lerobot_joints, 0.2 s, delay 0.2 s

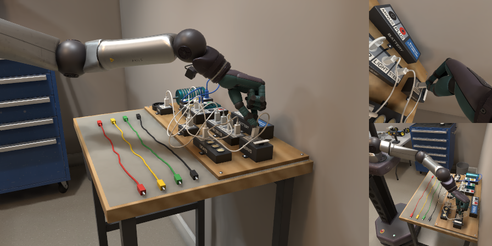R joints -27 112 -104 78 131 51 -61, 720 -186 906, 8 -48 -88, 100 1 8, 0, tips 10 41 124, 17 50 125, 6 45 63, -10 43 56, -22 42 51. Torso joints 752. Base. Camera 265 -842 1190, 36 87 -34, 92 -39 -2
{"j1.pos": -26.9, "j2.pos": 111.5, "j3.pos": -103.5, "j4.pos": 77.6, "j5.pos": 131.0, "j6.pos": 50.7, "j7.pos": -60.7, "grip.pos": 0, "thumb_x.pos": 9.5, "thumb_y.pos": 41.3, "thumb_z.pos": 124.2, "index_x.pos": 16.8, "index_y.pos": 50.2, "index_z.pos": 125.2, "middle_x.pos": 6.3, "middle_y.pos": 45.1, "middle_z.pos": 62.7, "ring_x.pos": -10.1, "ring_y.pos": 43.2, "ring_z.pos": 55.6, "little_x.pos": -21.9, "little_y.pos": 41.8, "little_z.pos": 50.9, "t1.pos": 752.0, "forward.pos": 0.0, "left.pos": 0.0, "turn_left.pos": 0.0}

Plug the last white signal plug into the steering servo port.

{"j1.pos": -26.8, "j2.pos": 111.9, "j3.pos": -102.9, "j4.pos": 77.3, "j5.pos": 130.4, "j6.pos": 50.7, "j7.pos": -60.2, "grip.pos": 0, "thumb_x.pos": 18.4, "thumb_y.pos": 71.2, "thumb_z.pos": 110.2, "index_x.pos": 22.6, "index_y.pos": 20.4, "index_z.pos": 109.6, "middle_x.pos": 6.3, "middle_y.pos": 44.8, "middle_z.pos": 63.3, "ring_x.pos": -10.3, "ring_y.pos": 43.5, "ring_z.pos": 55.4, "little_x.pos": -21.3, "little_y.pos": 41.0, "little_z.pos": 51.2, "t1.pos": 751.1, "forward.pos": 0.0, "left.pos": 0.0, "turn_left.pos": 0.0}
